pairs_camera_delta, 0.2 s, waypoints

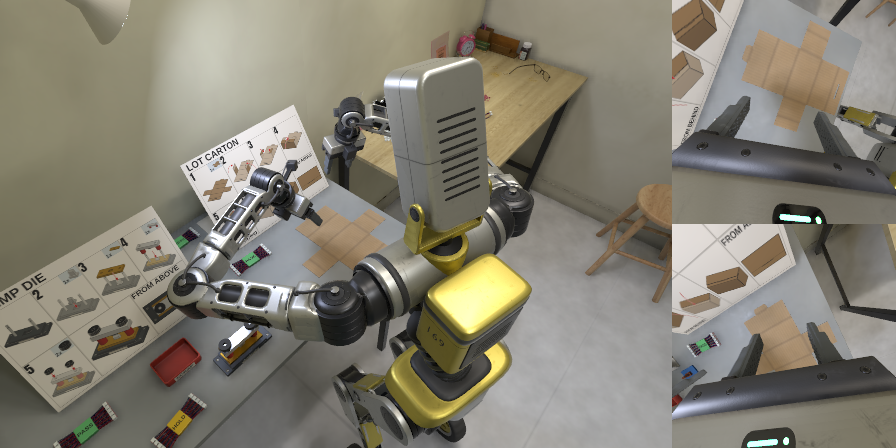R 6 -171 1226, -16 53 83, 86 -33 38, 62. L -88 -25 1132, 33 33 88, 82 36 -44, 90. Base. Camera 991, -1 -68 -74

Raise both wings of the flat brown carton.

R: position x=-21 y=+25 z=+24 rotation rx=-4.7 ry=+5.2 rz=-1.0 | L: position x=+8 y=+42 z=+4 rotation rx=+12.2 ry=+7.6 rz=-2.8 | base forward=+0 left=+0 turn_left=+0.0
